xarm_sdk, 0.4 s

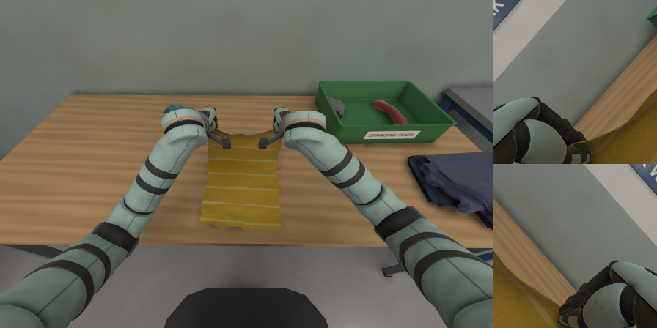R 581 -92 165, 36 2 -93, 93 6 36, 0, tips 14 37 105, 18 43 106, 6 40 106. L 584 99 165, 37 -2 -93, -93 6 -37, 0, tips 12 -35 105, 18 -43 106, 5 -39 105. Base. Head 0 43. Camera 153 0 541, 62 0 -78, 0 -100 0
right.set_servo_cartesian([581.1, -91.8, 165.2, 158.6, 0.0, 93.5])
right.set_gripper_position(0)
right.move_thumb(14.3, 36.7, 104.6)
right.move_index(17.5, 42.9, 105.7)
right.move_middle(5.6, 40.3, 106.0)
left.set_servo_cartesian([584.1, 98.5, 164.9, -158.5, 0.0, -93.5])
left.set_gripper_position(0)
left.move_thumb(12.4, -34.8, 104.9)
left.move_index(18.4, -42.9, 105.8)
left.move_middle(5.1, -39.2, 104.9)
base.move(0.0, 0.0, 0.0)
head.move(0.0, 43.1)

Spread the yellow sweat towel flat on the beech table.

right.set_servo_cartesian([616.6, -90.9, 130.9, 163.1, -0.2, 93.4])
right.move_thumb(16.3, 61.3, 91.7)
right.move_index(15.6, 25.2, 96.8)
right.move_middle(4.0, 30.9, 100.5)
left.set_servo_cartesian([621.5, 101.3, 129.5, -163.2, -0.1, -93.0])
left.move_thumb(15.9, -60.9, 92.4)
left.move_index(15.8, -24.1, 96.8)
left.move_middle(4.4, -31.9, 100.3)
base.move(0.3, 0.0, 0.0)
